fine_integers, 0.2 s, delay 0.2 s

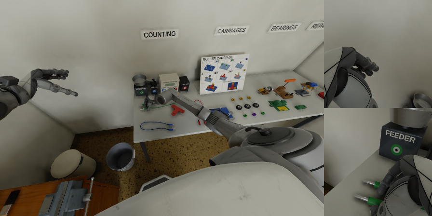R 674 -109 15, 1 48 -88, 100 -1 0, 11, tips 17 31 122, 18 70 124, 7 47 80, -11 44 72. L 617 199 388, 36 -69 -63, -93 -27 -24, 104, tips 9 10 133, 25 -112 135, 7 -113 135, -11 -113 131. Base. Camera 126 -27 677, 58 -23 -78, -37 -93 0
67417,-10911,1491,-19560,-19342,-4955,1087,1653,3145,12220,1784,6980,12385,665,4724,8029,-1099,4358,7157,61702,19899,38767,19651,-16614,11393,10370,877,987,13311,2491,-11248,13484,651,-11253,13532,-1136,-11320,13130,0,0,0

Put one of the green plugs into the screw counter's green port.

67389,-10634,-216,-19581,-19340,-4957,197,1778,3803,12228,1937,6284,12345,656,4727,8061,-1051,4355,7162,61658,19896,38787,19651,-16624,11401,10370,878,987,13311,2493,-11248,13484,651,-11251,13532,-1136,-11320,13130,-1,-2,-1
